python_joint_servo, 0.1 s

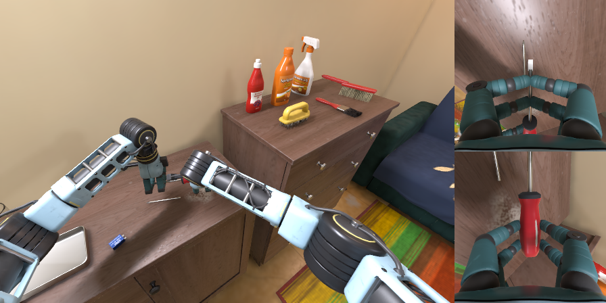R joints 68 -16 -77 57 31 -68 52, 570 195 91, 58 23 -78, 72 30 63, 23, tips 19 -20 130, 19 19 130, -19 20 130, -19 -20 130. L joints 43 47 -33 93 -124 103 46, 522 326 76, 9 2 -100, 93 37 9, 0, tips 19 6 108, 19 -6 108, -19 -6 108, -19 6 108. Torso joints 660. Camera 139 19 571, 76 15 -63, 19 -98 0
right.servo_j([1.183, -0.277, -1.340, 1.000, 0.546, -1.190, 0.915])
right.gripper.move(0.023)
right.move_thumb(0.019, -0.020, 0.130)
right.move_index(0.019, 0.019, 0.130)
right.move_middle(-0.019, 0.020, 0.130)
right.move_ring(-0.019, -0.020, 0.130)
left.servo_j([0.755, 0.815, -0.582, 1.616, -2.162, 1.804, 0.806])
left.gripper.move(0.000)
left.move_thumb(0.019, 0.006, 0.108)
left.move_index(0.019, -0.006, 0.108)
left.move_middle(-0.019, -0.006, 0.108)
left.move_ring(-0.019, 0.006, 0.108)
torso.move(0.660)

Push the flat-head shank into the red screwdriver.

right.servo_j([1.183, -0.280, -1.339, 0.999, 0.546, -1.189, 0.916])
right.gripper.move(0.008)
right.move_thumb(0.019, 0.006, 0.118)
right.move_index(0.019, -0.020, 0.105)
right.move_middle(-0.019, -0.020, 0.104)
right.move_ring(-0.019, 0.020, 0.106)
left.servo_j([0.756, 0.812, -0.586, 1.613, -2.164, 1.802, 0.806])
left.move_thumb(0.019, -0.005, 0.098)
left.move_index(0.019, 0.010, 0.093)
left.move_middle(-0.019, 0.010, 0.092)
left.move_ring(-0.019, -0.010, 0.092)
